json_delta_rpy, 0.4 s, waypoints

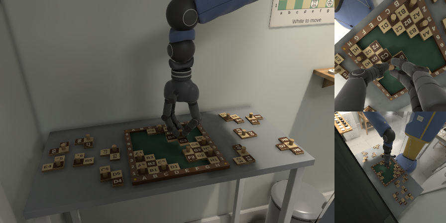R 681 -135 79, 0 0 -100, 87 50 0, 2, tips 0 -14 176, 15 11 178, -15 9 178. Camera 96 300 514, 75 -49 -45, -56 -83 -2

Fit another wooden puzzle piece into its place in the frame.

{"arm": {"position": {"x": 20.1, "y": 73.3, "z": -15.6}, "rotation": {"roll": 0.5, "pitch": -0.4, "yaw": -0.5}, "grip": 0.00, "thumb": {"thumb_x": 0.0, "thumb_y": 2.2, "thumb_z": -0.9}, "index": {"index_x": 0.0, "index_y": -1.1, "index_z": -0.1}, "middle": {"middle_x": 0.0, "middle_y": -1.5, "middle_z": -1.0}}}
